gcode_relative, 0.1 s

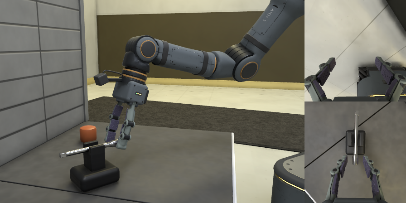R 568 -364 97, 34 4 -94, 12 -99 0, 46. L 422 216 14, 0 0 -100, 0 -100 0, 106. Camera 824 255 326, -49 -85 -20, -87 50 0

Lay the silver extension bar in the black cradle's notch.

T1 G91 G1 X-0.1 Y0.1 Z1.2 A0.0 B0.0 C0.0 S46.2
